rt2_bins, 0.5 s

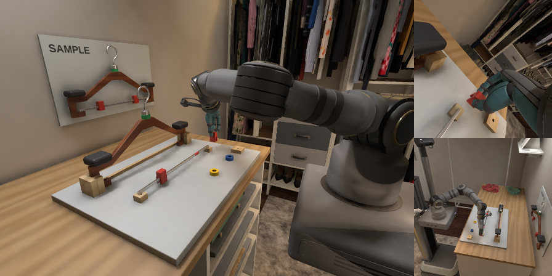R 505 -153 923, 0 0 -100, 7 -100 0, 14, tips 13 25 104, 17 51 105, 4 51 105. Base. Camera 163 520 1166, 45 -83 -33, -88 -48 0

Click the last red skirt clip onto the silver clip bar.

0 131 154 141 128 128 199 255 128 128 128 128 128 128 128 128 128 128 128 128
